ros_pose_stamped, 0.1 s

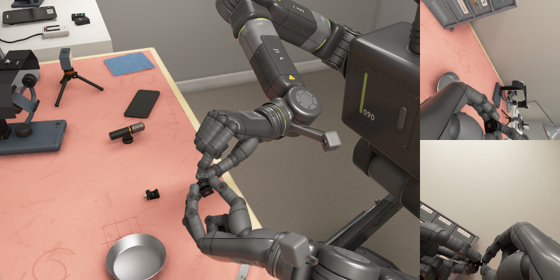R 586 104 222, 81 22 -54, 54 9 84, 0, tips 16 39 122, 20 55 124, 6 44 66, -9 40 59, -21 40 53. L 595 131 213, -8 -97 23, -84 19 51, 14, tips 15 -31 124, 24 -58 126, 7 -61 125, -10 -43 56, -22 -42 51. Camera 771 526 616, -34 -74 -58, -91 42 0
right_pose: {position: {x: 0.5863, y: 0.1042, z: 0.2219}, orientation: {x: 0.554, y: 0.681, z: 0.388, w: 0.280}}
right_gripper: {position: 0.0000}
right_thumb: {thumb_x: 0.0157, thumb_y: 0.0391, thumb_z: 0.1222}
right_index: {index_x: 0.0199, index_y: 0.0547, index_z: 0.1239}
right_middle: {middle_x: 0.0062, middle_y: 0.0438, middle_z: 0.0656}
right_ring: {ring_x: -0.0094, ring_y: 0.0401, ring_z: 0.0587}
right_little: {little_x: -0.0212, little_y: 0.0401, little_z: 0.0533}
left_pose: {position: {x: 0.5952, y: 0.1308, z: 0.2130}, orientation: {x: 0.530, y: -0.327, z: 0.356, w: 0.697}}
left_gripper: {position: 0.0141}
left_thumb: {thumb_x: 0.0153, thumb_y: -0.0307, thumb_z: 0.1240}
left_index: {index_x: 0.0238, index_y: -0.0582, index_z: 0.1256}
left_middle: {middle_x: 0.0074, middle_y: -0.0615, middle_z: 0.1248}
left_ring: {ring_x: -0.0101, ring_y: -0.0426, ring_z: 0.0562}
left_little: {little_x: -0.0219, little_y: -0.0418, little_z: 0.0507}

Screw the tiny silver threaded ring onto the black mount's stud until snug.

right_pose: {position: {x: 0.5865, y: 0.1052, z: 0.2203}, orientation: {x: 0.553, y: 0.682, z: 0.387, w: 0.280}}
right_thumb: {thumb_x: 0.0176, thumb_y: 0.0563, thumb_z: 0.1153}
right_index: {index_x: 0.0194, index_y: 0.0372, index_z: 0.1157}
right_middle: {middle_x: 0.0062, middle_y: 0.0438, middle_z: 0.0637}
right_ring: {ring_x: -0.0105, ring_y: 0.0411, ring_z: 0.0571}
right_little: {little_x: -0.0211, little_y: 0.0409, little_z: 0.0520}
left_pose: {position: {x: 0.5940, y: 0.1296, z: 0.2142}, orientation: {x: 0.503, y: -0.363, z: 0.401, w: 0.674}}
left_gripper: {position: 0.0002}
left_thumb: {thumb_x: 0.0179, thumb_y: -0.0542, thumb_z: 0.1158}
left_index: {index_x: 0.0211, index_y: -0.0451, index_z: 0.1206}
left_middle: {middle_x: 0.0059, middle_y: -0.0490, middle_z: 0.1197}
left_ring: {ring_x: -0.0106, ring_y: -0.0421, ring_z: 0.0559}
left_little: {little_x: -0.0215, little_y: -0.0418, little_z: 0.0506}
